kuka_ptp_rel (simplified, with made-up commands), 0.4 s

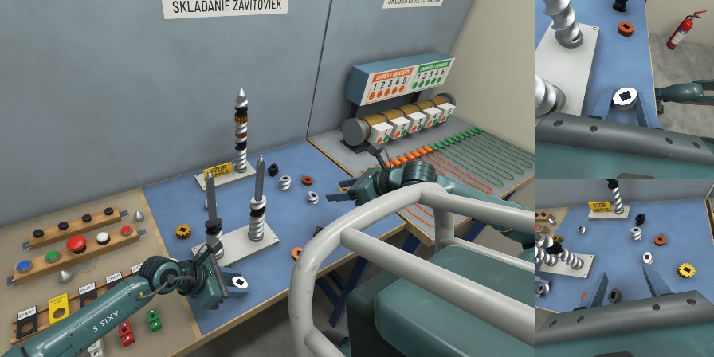R joints 140 88 -122 130 -97 56 25, 449 -292 145, 71 29 -64, 38 -93 0, 62. L joints 87 49 -95 116 -65 42 -41, 387 23 16, -6 -76 -65, -100 7 1, 39. Torso joints 205. Base. Camera 61 175 651, 65 -41 -64, -48 -87 7

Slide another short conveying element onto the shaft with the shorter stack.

L: PTP_REL {A1 0.67, A2 0.18, A3 0.31, A4 0.31, A5 0.16, A6 0.26, A7 0.76}
L: GRIP(29.2)
